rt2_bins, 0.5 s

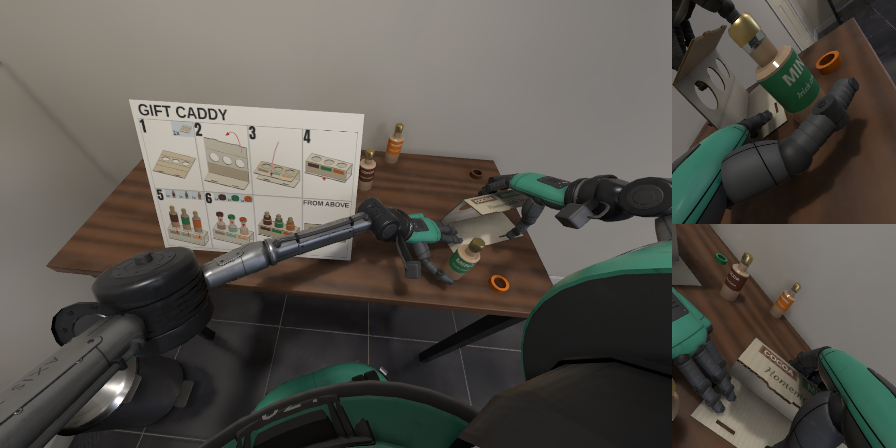R 326 -457 101, 14 1 -99, 99 5 14, 84, tips 15 -3 124, 21 96 125, 4 96 125, -13 97 122, -28 97 106. L 340 -319 -21, 3 -18 -98, -2 98 -18, 84, tips 116 -44 45, 30 -141 100, 4 -146 109, -6 -135 107, -17 -39 55. Base. Camera 118 -21 488, 57 -20 -80, -29 -96 3

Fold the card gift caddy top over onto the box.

0 113 133 127 128 126 113 36 128 128 128 128 128 128 128 128 128 128 128 128 128 128 128 133 130 128 128 129 114 71 128 128 128 128 128 128 128 128 128 128 128 128 128 128 128 128 128 128
